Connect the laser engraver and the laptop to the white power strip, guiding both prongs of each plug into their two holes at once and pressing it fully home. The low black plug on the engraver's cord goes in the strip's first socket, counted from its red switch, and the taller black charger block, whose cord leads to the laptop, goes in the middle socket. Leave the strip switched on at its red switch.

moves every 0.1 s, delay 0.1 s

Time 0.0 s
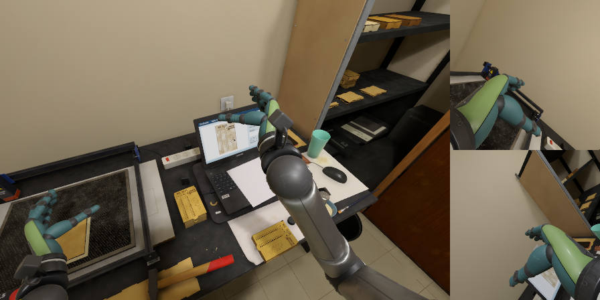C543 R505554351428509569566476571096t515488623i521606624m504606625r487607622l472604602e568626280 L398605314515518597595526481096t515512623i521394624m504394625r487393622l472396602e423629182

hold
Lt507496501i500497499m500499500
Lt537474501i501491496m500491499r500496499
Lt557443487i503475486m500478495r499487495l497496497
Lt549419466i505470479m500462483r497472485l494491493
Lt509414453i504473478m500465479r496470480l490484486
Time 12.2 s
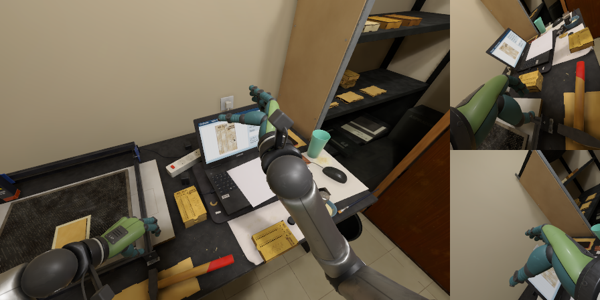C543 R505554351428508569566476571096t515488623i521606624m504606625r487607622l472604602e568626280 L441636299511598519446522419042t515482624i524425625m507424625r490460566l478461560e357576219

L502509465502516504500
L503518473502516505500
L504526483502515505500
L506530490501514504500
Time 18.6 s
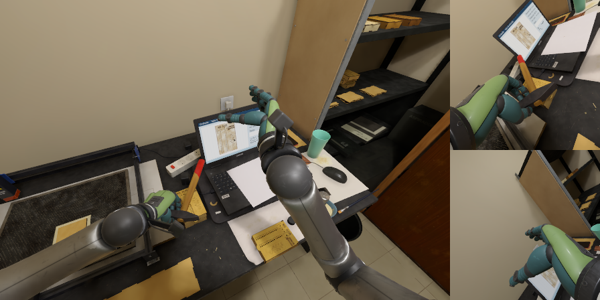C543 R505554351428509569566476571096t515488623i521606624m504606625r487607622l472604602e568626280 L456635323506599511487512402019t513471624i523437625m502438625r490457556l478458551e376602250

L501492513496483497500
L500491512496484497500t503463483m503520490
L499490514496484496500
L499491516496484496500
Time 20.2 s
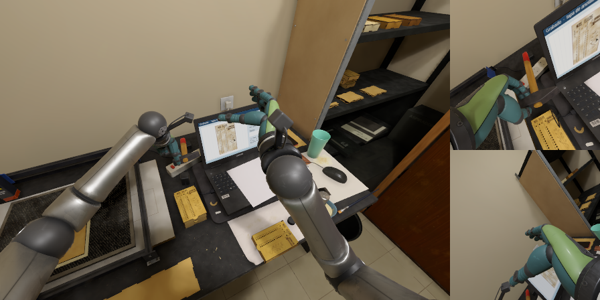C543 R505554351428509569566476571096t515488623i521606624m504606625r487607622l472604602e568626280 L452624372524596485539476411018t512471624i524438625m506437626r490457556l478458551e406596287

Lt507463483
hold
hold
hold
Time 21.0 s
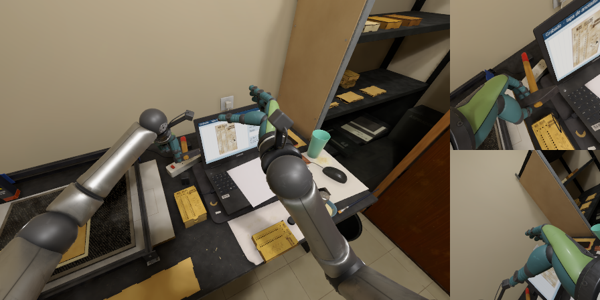C543 R505554351428509569566476571096t515488623i521606624m504606625r487607622l472604602e568626280 L452625375524596484536476410018t512471624i524438625m506437625r490457556l478458551e407595288

L509509521498510501500t508463483i496522491
L508517518499508500500
L505525512499505500500
L502526506
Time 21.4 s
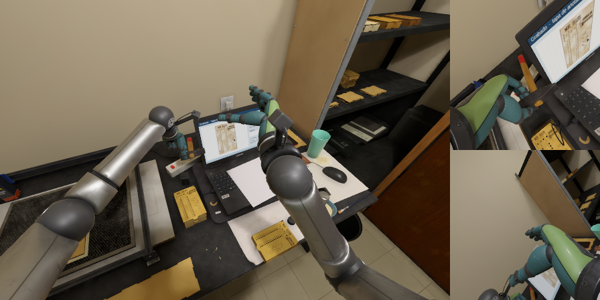C543 R505554351428509569566476571096t515488623i521606624m504606625r487607622l472604602e568626280 L455630382521595478525473407019t514471624i522437626m506438625r490457556l478458551e415591294

L501523502
L501513499501497500500t503462482i498522490m500516492
L502504498501493500500
L503499498500489500500
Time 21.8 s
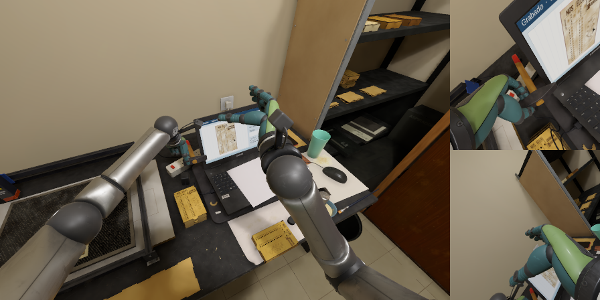C543 R505554351428509569566476571096t515488623i521606624m504606625r487607622l472604602e568626280 L456639383521595478526473407018t517472624i520438625m507439624r490457556l478458551e418594293

L504499497500486500500t502462482i500520492m498514494
L505499496500484500500
L507499496500483499500
L507499495500482499500t501462482m498516492
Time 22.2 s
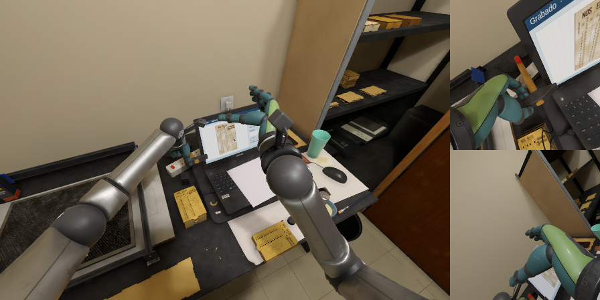C543 R505554351428509569566476571096t515488623i521606624m504606625r487607622l472604602e568626280 L458639382525595483546473415018t517471624i521437625m507438625r490457556l478458551e419595293

L506499494500482500500e505502500
L505498494500483500500
L506498495500483500500
L505498492500484500500t501463483
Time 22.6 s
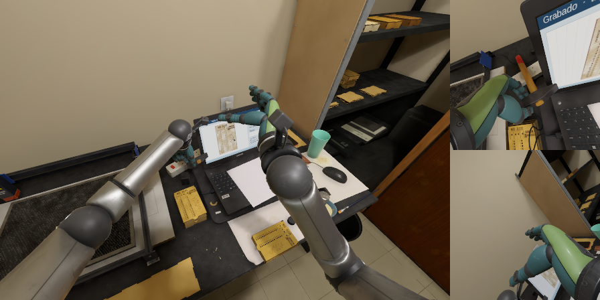C543 R505554351428509569566476571096t515488623i521606624m504606625r487607622l472604602e568626280 L461639380529595490567472431018t515471624i521437625m507438625r490457556l478458551e422597293

L502499490500485500500
L501499492500488500500
L503497496500492500500
L503486501501496500500
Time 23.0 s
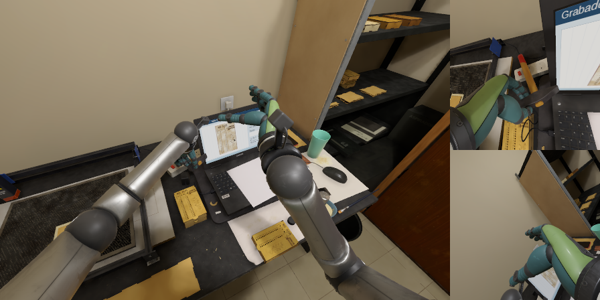C543 R505554351428509569566476571096t515488623i521606624m504606625r487607622l472604602e568626280 L463639377530595495579472446018t514471624i521437625m507437625r490457556l478458551e425599292

L502474502
L500467500500501500500
L497468494500502500500e489489504
L491475485501503500500e475492499
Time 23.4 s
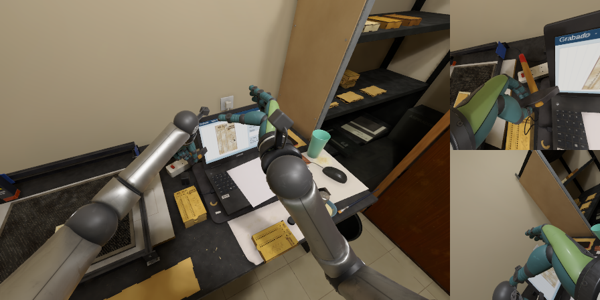C543 R505554351428509569566476571096t515488623i521606624m504606625r487607622l472604602e568626280 L463628377530595496580472447018t513470624i521437625m507437625r490457556l478458551e425596294

L486484476501504500500e467499491
L483491471500504501500e469506486
L483495470500504501500m498519491e472509483
L484496469501504500500e473509482
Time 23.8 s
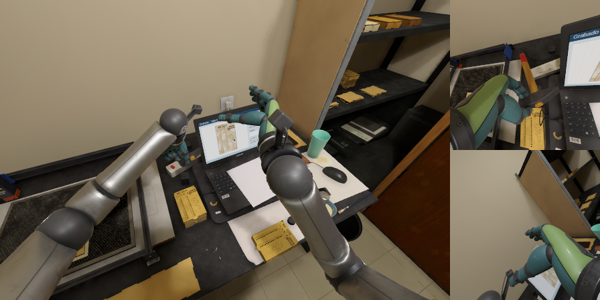C543 R505554351428508569566476571096t515488623i521606624m504606625r487607622l472604602e568626280 L457622366529596495578474443018t513470624i521437625m507437625r490457556l478458551e414595291

L483495469501504500500
L483495470501504501500
L484496471500504501500
L486496474500504501500
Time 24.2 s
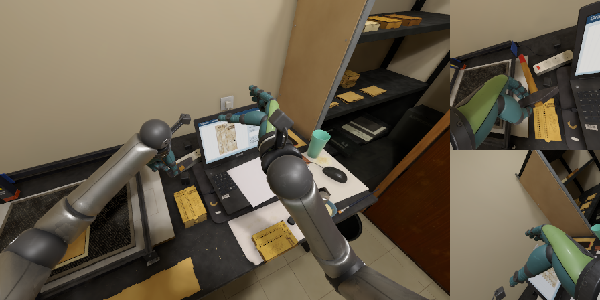C543 R505554351428509569566476571096t515488623i521606624m504606625r487607622l472604602e568626280 L450621353528596495574475438018t512470624i521437625m505437625r490457556l478458551e402599282

L488496479500503500500
L494497488
L498499496
hold
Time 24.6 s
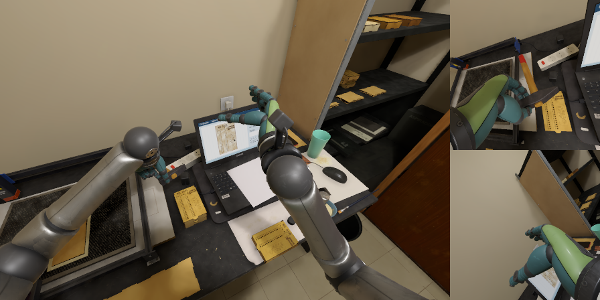C543 R505554351428509569566476571096t515488623i521606624m504606625r487607622l472604602e568626280 L446620345528596494572475435018t512470624i521437625m505437625r490457556l478458551e395601276

hold
hold
L500498500501500501500
hold
hold
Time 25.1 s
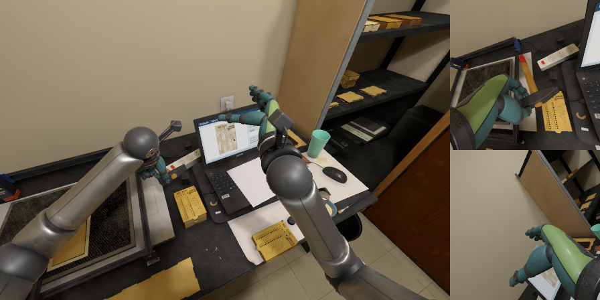C543 R505554351428509569566476571096t515488623i521606624m504606625r487607622l472604602e568626280 L446620345527596494572476435018t512470624i521437625m505437625r490457556l478458551e395601276

hold
L501500506500503499500
L502501513500506499500
L503503520501509500500
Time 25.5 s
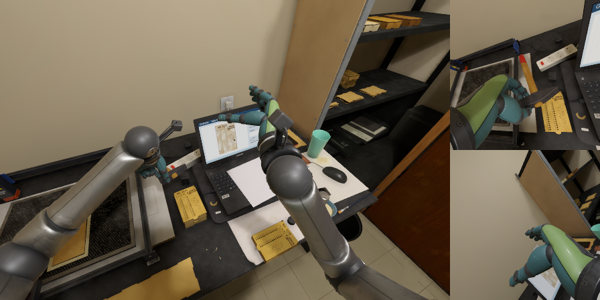C543 R505554351428509569566476571096t515488623i521606624m504606625r487607622l472604602e568626280 L446620347527596493570475433018t512470624i521437625m505437625r490457556l478458551e395600277

L504504524501512500500
L505504528500514499500
L505504532500515499500e507489513
L505505533500516499500e509488514
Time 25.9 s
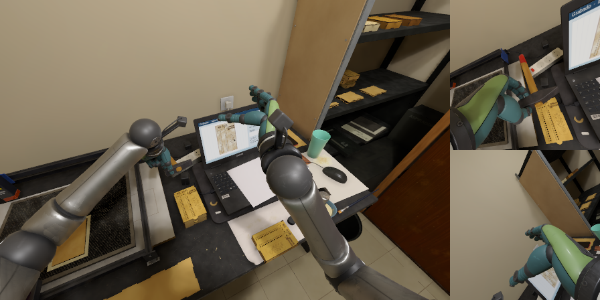C543 R505554351428509569566476571096t515488623i521606624m504606625r487607622l472604602e568626280 L448622358526596487556474421018t512470624i521437625m505437625r490457556l478458551e398598281

L505505534501516499500t503464484m501520490e511489515
L506505534501516499500
L506505533501516499500
L505504529501514499500t505464484m496519492
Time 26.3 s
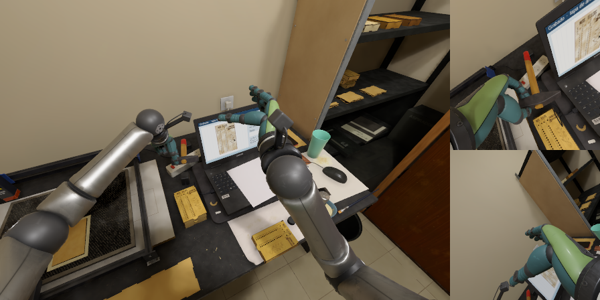C543 R505554351428509569566476571096t515488623i521606624m504606625r487607622l472604602e568626280 L450625371524595481538473411018t511471624i521438625m510437625r490457556l478458551e403593287

L504503526501512499500
L504502521500510499500t511464484i499518492m495520490
L503502515500507500500
L501500508501504500500t512464484m497521489
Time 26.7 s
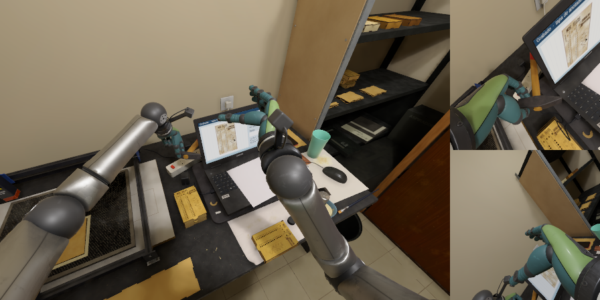C543 R505554351428509569566476571096t515488623i521606624m504606625r487607622l472604602e568626280 L452627383521595476518472406018t507470623i523439625m508436626r490457556l478458551e411588294

hold
Lt512464483
L500499500
hold
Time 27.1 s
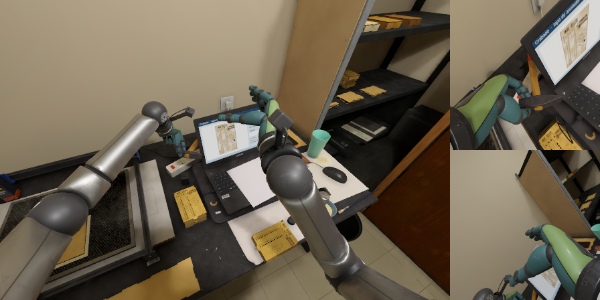C543 R505554351428509569566476571096t515488623i521606624m504606625r487607622l472604602e568626280 L452627384520595476516473405018t509470624i524439625m509437626r490457556l478458551e412587295

Lt511463483
hold
hold
L504503500501498501500
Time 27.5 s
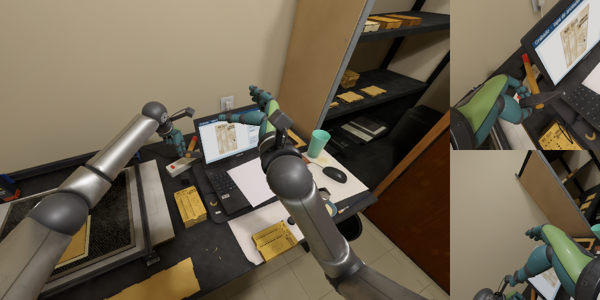C543 R505554351428509569566476571096t515488623i521606624m504606625r487607622l472604602e568626280 L452627384520595476516473405018t513471624i524438625m509437625r490457556l478458551e412587295

L507507501501497502500
L509512501501496503500
L508514501501496503500t509463483
L505515500
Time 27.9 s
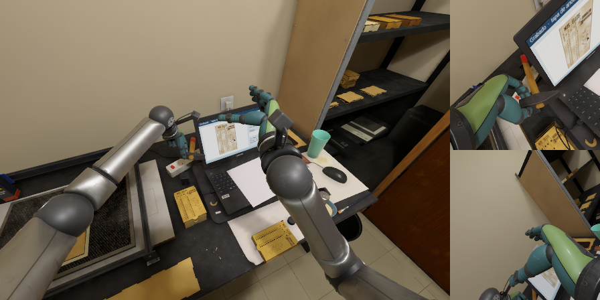C543 R505554351428509569566476571096t515488623i521606624m504606625r487607622l472604602e568626280 L455632384518596478522474406018t513471624i524438625m509437625r490457556l478458551e415588295

L502514500
L500509500500497500500
L501504501500493500500
L502501501500489500500
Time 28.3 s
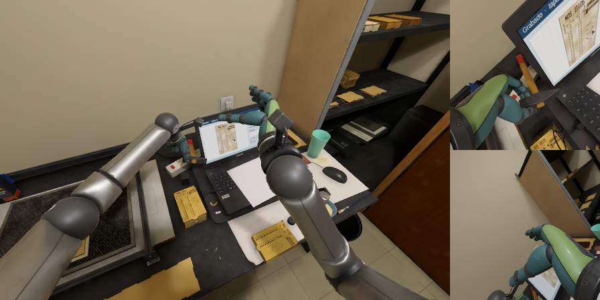C543 R505554351428509569566476571096t515488623i521606624m504606625r487607622l472604602e568626280 L456637385518596479526475407019t516471624i524438625m509438625r490457556l478458551e417591295

L502501500500486500500
L504500498500484499500
L505500496500483499500
L505499494500482500500e503502500
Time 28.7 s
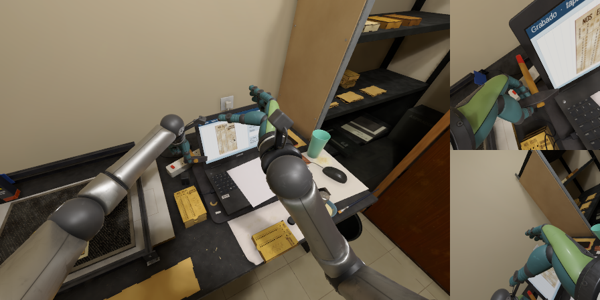C543 R505554351428509569566476571096t515488623i521606624m504606625r487607622l472604602e568626280 L458638384522596483545474415019t516471624i524437625m509438625r490457556l478458551e419592295

L504498492500482500500e502502500
L501498490500482500500e501505498
L499499488500483500500e499507496
L499499488500484500500e500506496
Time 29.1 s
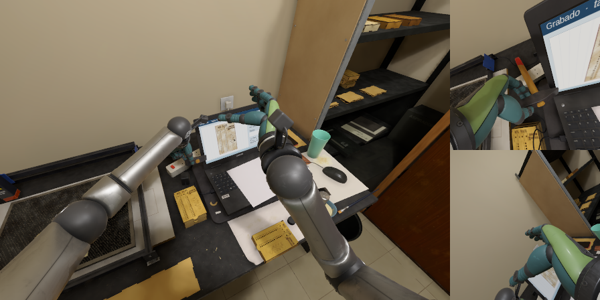C543 R505554351428509569566476571096t515488623i521606624m504606625r487607622l472604602e568626280 L459638381526596490567475430019t517471624i524437625m509439624r490457556l478458551e420593294

L500499490500485500500e501505497
L502499493500488500500
L502497496500492500500
L502487500500496500500
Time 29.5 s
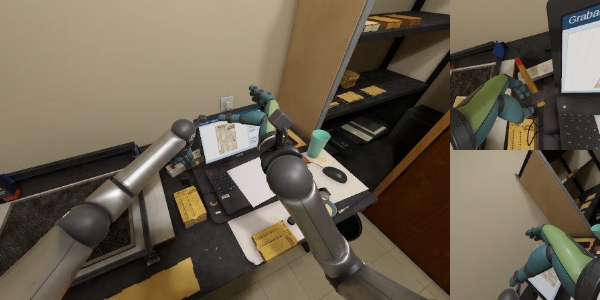C543 R505554351428509569566476571096t515488623i521606624m504606625r487607622l472604602e568626280 L459638377527596495580474445019t517471624i524437625m509439624r490457556l478458551e421596293

L503475502
L501468500501501500500
L497468495501502500500t504462483m496518492
L492475486e478490499
